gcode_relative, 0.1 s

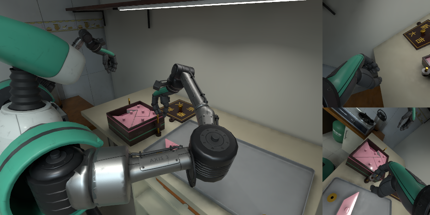R 502 -13 147, 0 1 -100, 3 100 1, 23, tips 15 28 124, 24 66 125, 6 66 125, -10 40 64, -21 39 58. L 528 430 244, 1 -1 -100, -99 -17 -1, 18, tips 15 -30 124, 21 -63 125, 4 -63 125, -12 -64 121, -28 -65 109. Base. Camera 37 -533 529, 59 66 -46, 73 -68 -3

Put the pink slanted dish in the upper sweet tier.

T1 G91 G1 X-4.5 Y-22.6 Z-15.5 A-0.2 B0.0 C3.5 S23.5
